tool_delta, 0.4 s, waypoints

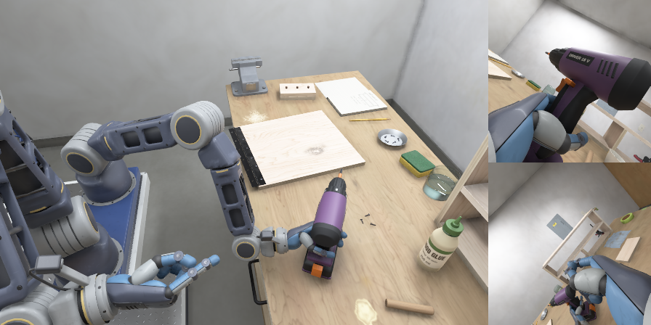R -101 391 248, 54 -11 83, 83 17 -52, 0, tips 28 66 80, 24 89 104, 5 34 54, -9 31 51. L 187 647 399, 76 -5 -64, -63 16 -76, 34, tips 13 -17 104, 18 -72 105, 4 -55 105, -10 -59 102. Camera 759, -3 68 73, 100 4 0

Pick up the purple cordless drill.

R500499500t500499500i500504497m500500499r500501498 L506499500499499499474t502471491i500521497m501514495r501507498
